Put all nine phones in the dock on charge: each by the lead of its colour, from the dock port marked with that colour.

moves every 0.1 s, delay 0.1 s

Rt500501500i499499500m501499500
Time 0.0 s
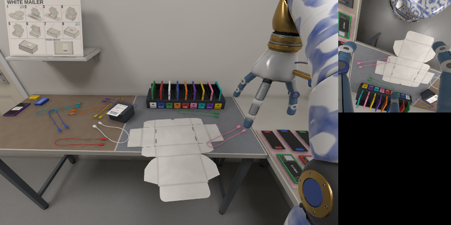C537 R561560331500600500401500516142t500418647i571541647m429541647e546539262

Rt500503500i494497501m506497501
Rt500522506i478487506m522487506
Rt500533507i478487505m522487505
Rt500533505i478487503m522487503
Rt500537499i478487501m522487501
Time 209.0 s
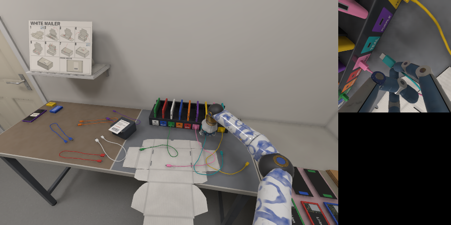C537 R558669417502593536493536407012t500528599i505504643m493503644e588613320

R501500511502501500500
R501501514503501499500
R502501513503501499500
R502500513503501499500
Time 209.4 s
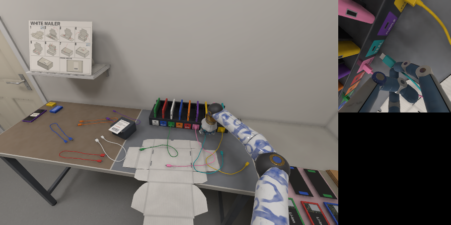C537 R558669421503592538492538408012t500528599i505504643m493503644e585614322

R502500512
R499503508502500500500
R498505504
R497505503
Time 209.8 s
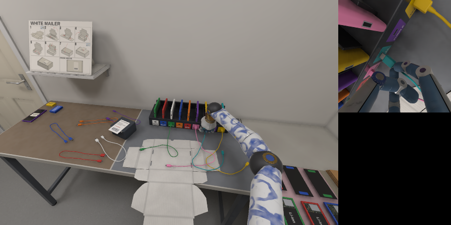C537 R559670426503591541492541409012t500528599i505504643m493503644e582615323

R497505502
R498502501
R500499501
R501497504
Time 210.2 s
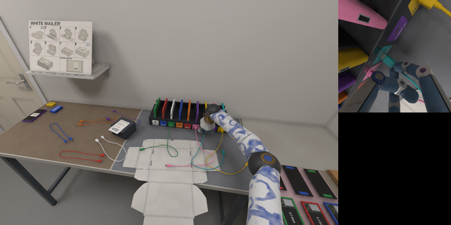C537 R558671427503591541492541409012t500528599i505504643m493503644e581615324

R502498507
hold
R501499503t500499500
Ri496494496m505496497
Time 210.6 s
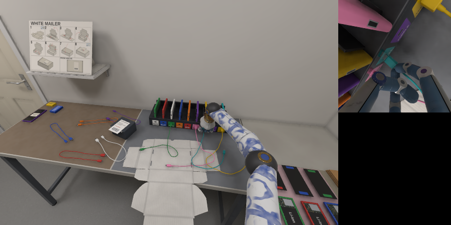C537 R558671428503591541492541409015t500528599i504508644m492506645e579615325

R501500502t500500501
R502500502502501499500
R502500502508501498500t500501501i496493497
R502501501514502498500t500501502
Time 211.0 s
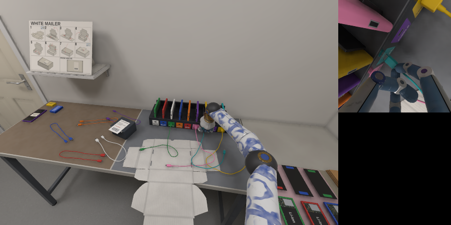C537 R558670428505589545492545411015t500528600i505508644m492507645e582615324

R502501499518502498500
R502500500519502498500e527505484
R502500500519502498500
R501501500518502498500
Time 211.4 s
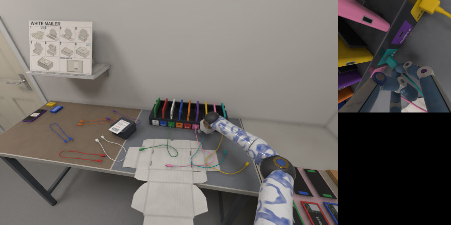C537 R558670428509577563491564424016t500528601i505508644m492508645e593616317

R501502501519502498500
R501502502518502498500t500499498
R501501504512501499500
R501501506t500500499i494495496
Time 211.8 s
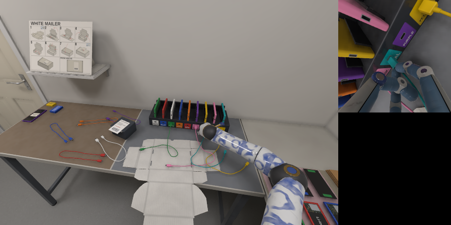C537 R558670428512559580491581442015t500528600i506506644m493507644e598621313

Rt500500501
Ri493497497m504496498
Rt500500502
hold
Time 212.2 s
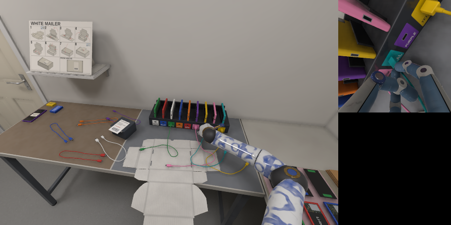C537 R558670428512558581491582443015t500528601i506505644m492507644e598621313

R502500505
R503501509
R503501514
R503501515t500499498i496497498
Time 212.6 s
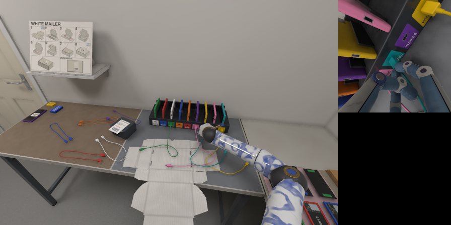C537 R559670430512558581491582443018t500528602i506508644m492510644e598621315

R503502516
R504502515t500500499
R504502514
R503503510t500501501
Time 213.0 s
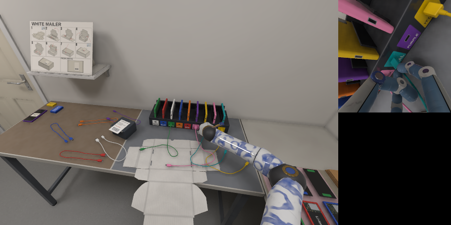C537 R559669430512558580491581442021t500528600i506511644m492512644e597620315

R502504507t500500502i497496499m503494499
R502504503
R501504501
R501503501t500499497
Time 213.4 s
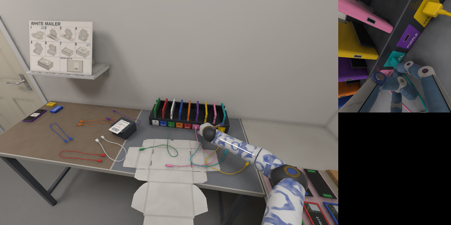C537 R558670429512558581491582443018t500528602i506508644m492510644e598620313

Ri497500499m503498499
Rt500500498i497500499m503498499
Ri497499499
Ri506503500m494503500
Rt500500501m494503499
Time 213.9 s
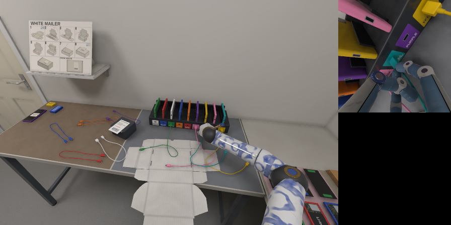C537 R558670429512557581491582443017t500528600i507508644m492509644e598620313

Ri506504499m494504499
Rt500500502i506504500m494504500
Ri503502500m497503501
Rt500500498i501499502m500498502
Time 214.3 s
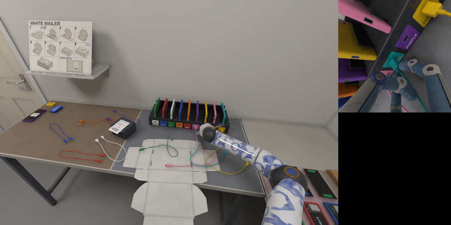C537 R559670429512557581491582444028t500528602i514512644m485513644e598621313

Ri499497502m502495502
Ri499496502
Rm501497501
hold
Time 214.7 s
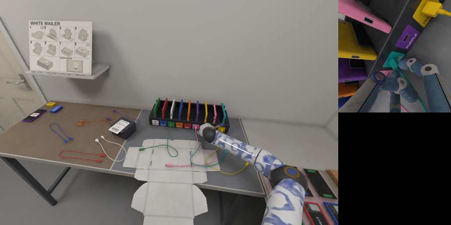C537 R559670429512557581491582444023t500528599i513508646m487509646e598621313

Rt500500501m500499501
hold
Rt500500502m500498501
R500499500t500501502m500498501
R500496499t500501502m500497501
R500492497
R499486492t500500501m500498499e505493495
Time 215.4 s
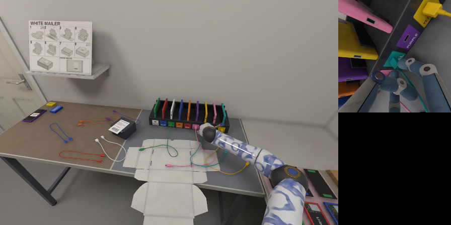C537 R558668428512557581491582444023t500529602i513508646m486506648e599619313

R499483488m500501499e507491493
R498484488e507491493
R498488490m500502500e505492495
R499495494e503496497
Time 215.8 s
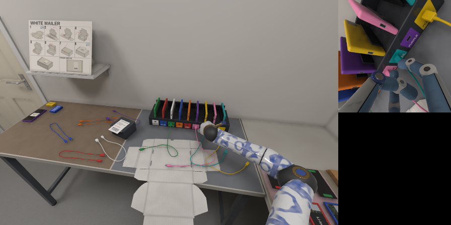C537 R558662423512557581491582444023t500528603i513508646m487507647e601616310

Re501499499
hold
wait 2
R498499498
R494499494499498500500e499487499
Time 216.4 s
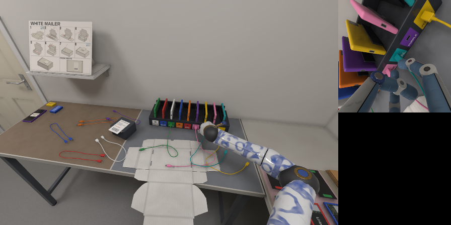C537 R557662423512557581491582444023t500528603i513508646m487507647e601616310

R490501488498497500500e498475498
R489504481496497500500e496464496
R493507474493499501500e494455493
R500511466491501502500e490447490
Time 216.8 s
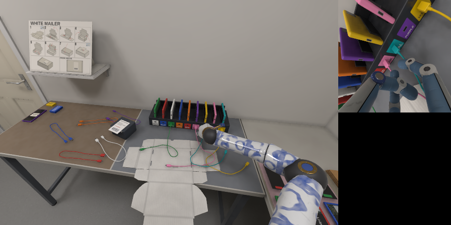C537 R554664415510561578493579439023t500528603i513508646m487508647e600601308

R511514459490504502500e486442486
R523514455489508502500e482442482
R533511452488512502500e479445479
R538507452489515502500e477450478
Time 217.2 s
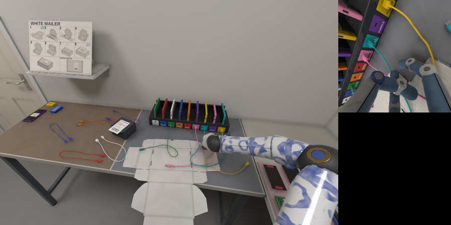C537 R562670396515572568484569430023t500528603i513508646m487508647e594578300

R539503456491516502500e477457479
R534500463494515502500e480466482
R525498473496511501500e484477487
R515498484497507500500e490487493
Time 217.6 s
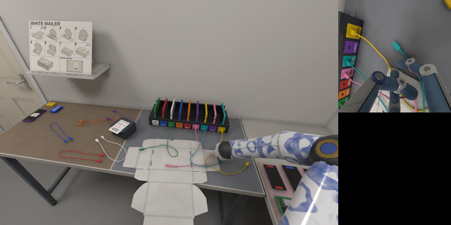C537 R577670379526578557467562429023t500528603i513508646m487508647e586564293

Re495495498
R501500499499501500500
hold
hold
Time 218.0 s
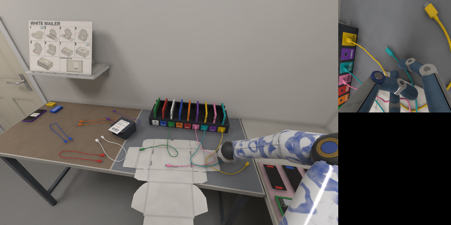C537 R578670378527579555465562429023t500528603i513508646m487508647e585562292

R502503507498502501500
R505506514497503502500
R506511518496503502500t500500499
R507514517496503502500
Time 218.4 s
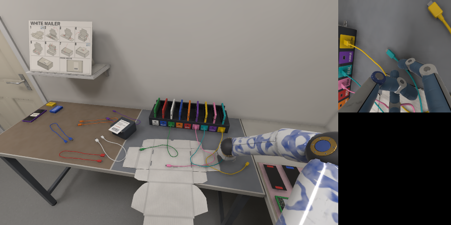C537 R580673383527582551462558428023t500528602i513508646m487508647e585566296

R504513512t500500501
R502510505t500500501
R503506504500501500500
R504503505
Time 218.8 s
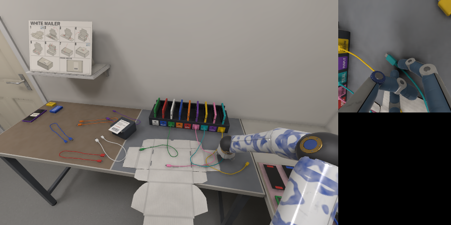C537 R581678387527583549459556428023t500528603i513508646m487508647e586570300

R502503504t500500499
R500502502
R500502500i501500501
Ri501501502m498502501
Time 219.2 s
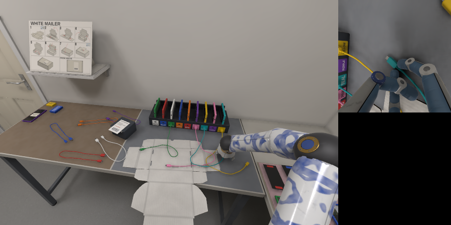C537 R582678388527583549459556428022t500528602i513507646m488506646e586571301

Rm497503501
Ri502503503m496505502
Rt500499498i493498499m507498499
Ri489496495m511496496
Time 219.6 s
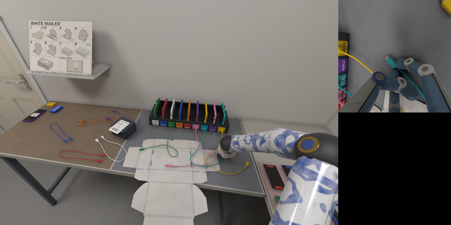C537 R582678388527583549459556428018t500528601i510505646m489506646e586571301

Rm510496495
hold
Ri494498497m504499498
Rt500501501i494499497m504500498
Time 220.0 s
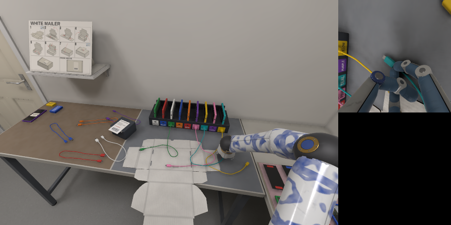C537 R582679388527583548459556428012t500527600i506503644m493503644e586571301

Rt500501502
Rt500500501m505500498
Rt500499498
hold
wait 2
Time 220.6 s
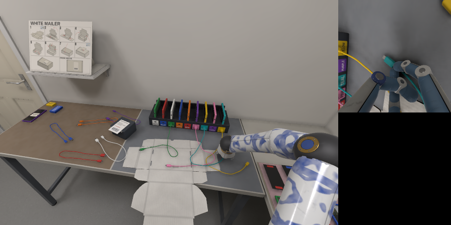C537 R582679388527583549459556428012t500527599i506503644m493504644e586571301

R500497500
R500494500
R500490500t500501501
R500487500t500501502
R500488500t500501502
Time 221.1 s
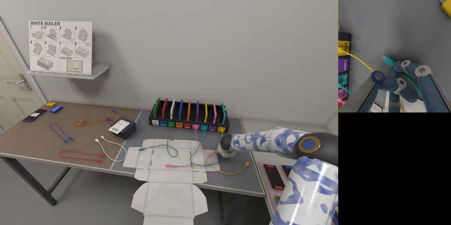C537 R582676388527583548459556428012t500528600i506503644m493504644e585569299

R500492500
R500496500
hold
hold
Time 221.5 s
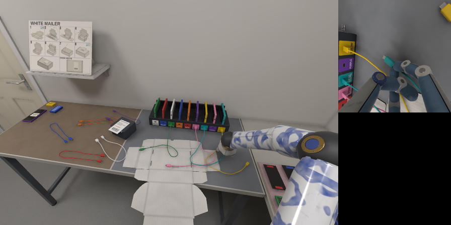C537 R582673388527583549459556428013t500528601i506503644m493504644e585568298

hold
R500497500
R500492500
R500483500
R500476501500499498500
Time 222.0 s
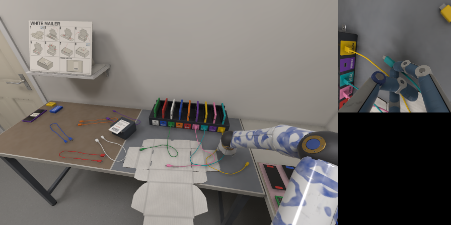C537 R582669388527583549459556428013t500528601i506503644m493504644e584566297

R499476504498499494500
R498480507496499490500
R498485509495498486500
R498488510494497484500
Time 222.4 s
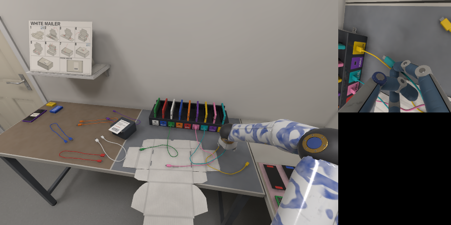C537 R582661389535581546466557425013t500528601i506503644m493504644e579563298

R497492511494497482500
R497495511494498482500
R497496511494498482500
R498496511493497481500
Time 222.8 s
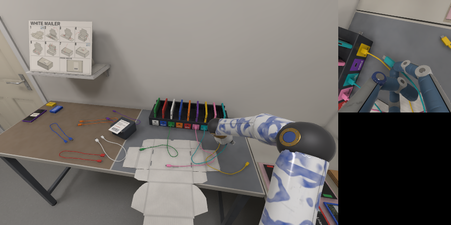C537 R581658394553574541484556419013t500528601i506503644m493504644e571567306

R498496511493497481500e483516522
R497496512494498481500
R498497511494498482500
R497497511494497481500
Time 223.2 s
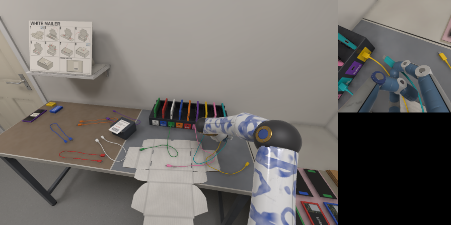C537 R581656399571561536502549413013t500528601i506503644m493504644e563574315

R498496511494497481500
R498496511494497482500
R498497511493497482500
R498497511493497481500
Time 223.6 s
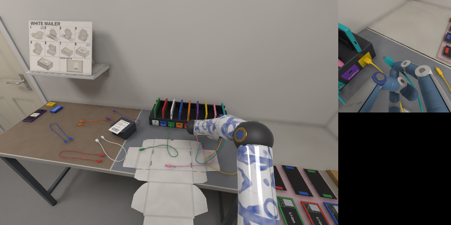C537 R580654403583543535518538409013t500528601i506503644m493504644e555581321

R498497511494497481500
R499497510494497482500
R499498510494497482500
R499499510494497482500
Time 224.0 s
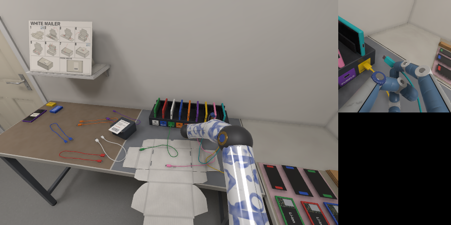C537 R580652409591520535532520407013t500528601i506503644m493504644e547590326

R499501511494497482500
R499503512494497483500
R500505515496498487500
R502505517498499492500
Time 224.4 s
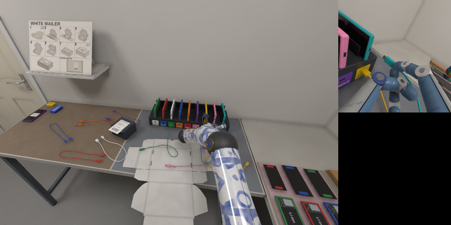C537 R580652413593503538537505407012t500528601i506503644m493504644e542601330

R502504515499499496500
R502503511
R501501506
hold
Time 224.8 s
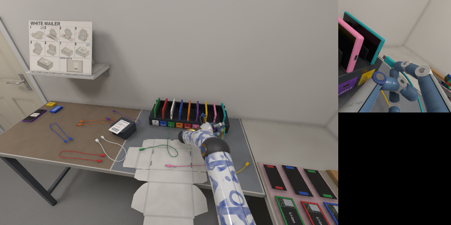C537 R580654419592499538538502408013t500528601i506503644m493504644e540607331

hold
hold
R502501505501497500500
R504502509502495500500
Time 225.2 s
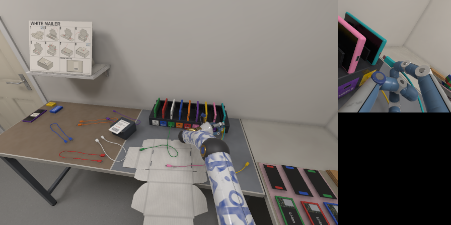C537 R581654420592498540540502408012t500528601i506503644m493504644e541607331

R505503507502496500500
R506503503
R506503502
R506503502
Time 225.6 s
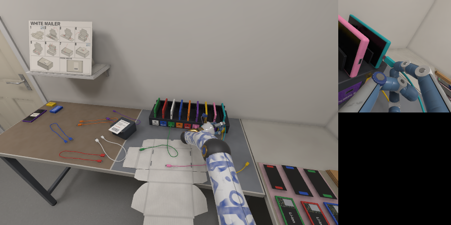C537 R583655423590498543543504410013t500528601i506503644m493504644e542609332

hold
R499499501
R498498505
R498499507
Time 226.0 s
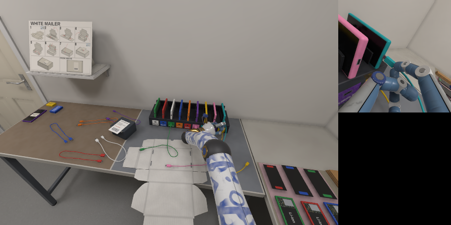C537 R583655424590498543543504410013t500528601i506504644m492505644e542610332

R499500506
Rm506496497
Rt500499498
hold
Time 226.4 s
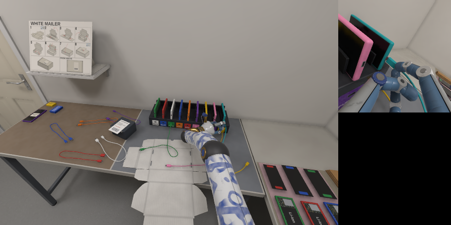C537 R583655425590498543543504410016t500528601i506506645m491507646e541611332

Rt500499498m507495496
hold
hold
hold
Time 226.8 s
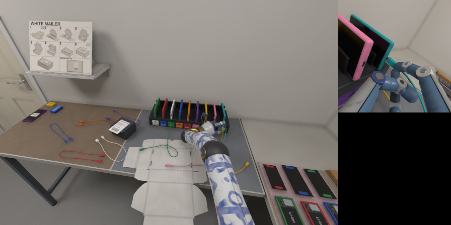C537 R583656425590498543543504410015t500527599i506506645m491507646e541611332

hold
hold
hold
hold
hold
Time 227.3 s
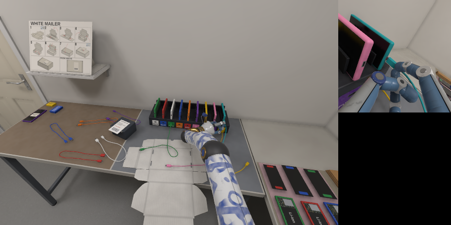C537 R583656425590498543543504410015t500527599i506506645m491507646e541611332

hold
R501499501499493499500
R502499501499486499500
R502498500498483500500
R502499500498483501500
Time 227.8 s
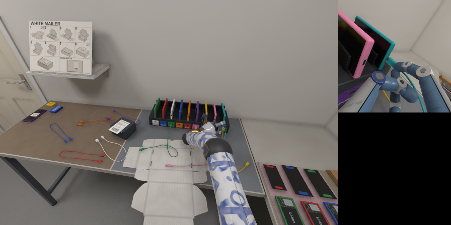C537 R583655425584497554554502416015t500527599i506506645m491507646e545602331

R502499500498483500500
R502499501498484500500
R502499502498490500500
R502500504
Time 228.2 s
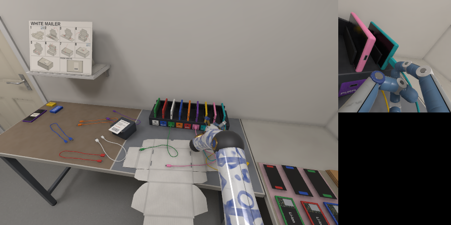C537 R583655425570500571571500430015t500527599i506505645m491507645e549593328

hold
hold
hold
R501500506
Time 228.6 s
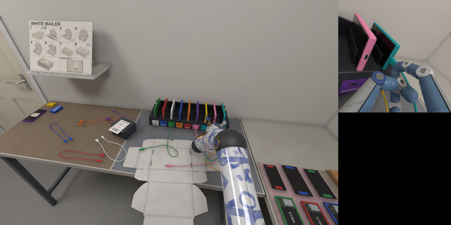C537 R583655425569500572572500431015t500527599i506505645m491507645e549593328

R502500509
R501500509t500500501
hold
R502500504t500501502i495495497m506494497
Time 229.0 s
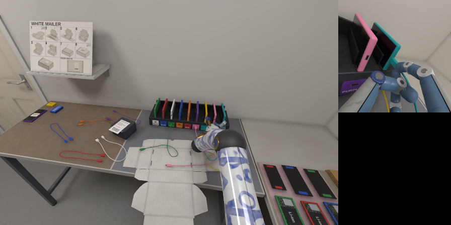C537 R583655426570500572572500430018t500527600i506508645m491509646e549594329

R502500500
R502500499
Rt500500498i495497497m506496497
Rt500499498m506498498
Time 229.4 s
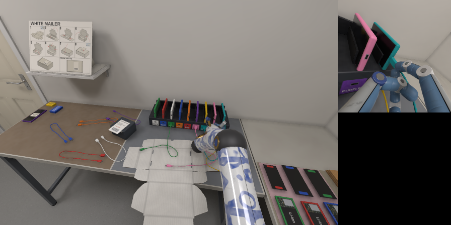C537 R583655424569500572572500431015t500528601i506505644m491506645e549593328

hold
hold
R502499503m506497497
R503499504t500500501
R503500504
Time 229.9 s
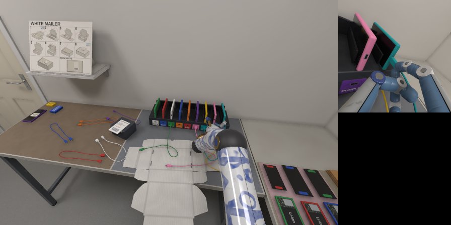C537 R583655425569500572572500431015t500527599i507506644m491506646e549593328

Rt500501502
Rt500501502
Ri495497497m506496497
Rt500500498i506503500m494503500
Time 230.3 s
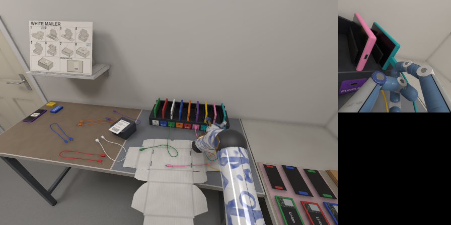C537 R583655425569500572572500431016t500528602i507505644m491506646e549593328

Rt500499497
Rt500499498i506504499m494504499
Ri506504500m494504499
Ri502501500m497502500
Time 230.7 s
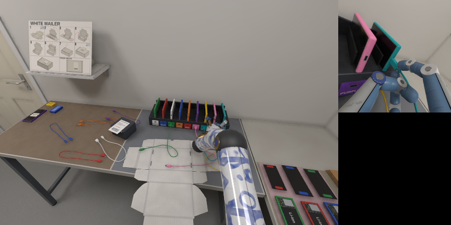C537 R584655426569500572572500431024t500527599i513509643m485510644e549594328

Rt500500501i501499503m500499502
Ri499498502m503497501
Rt500501502i499498502m503497501
Rt500501502
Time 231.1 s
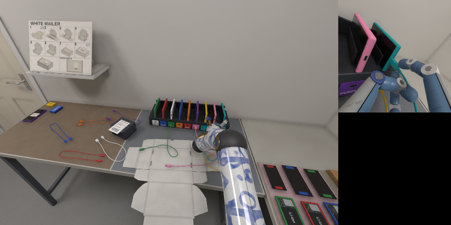C537 R584655425569500572572500431024t500528600i514508646m486509646e549593328

Rt500501502m501499501
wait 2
R496499499
R492499498
R485500495m501499499
